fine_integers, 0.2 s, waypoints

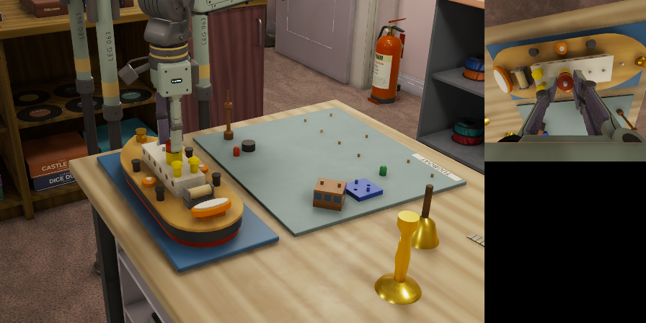R 702 -241 134, -1 0 -100, -98 20 0, 28. Base. Camera 1593 -656 587, -75 47 -46, 53 85 0
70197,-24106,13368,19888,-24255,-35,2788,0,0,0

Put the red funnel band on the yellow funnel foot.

70197,-24106,12868,19894,-24253,-26,1918,17,-8,-3
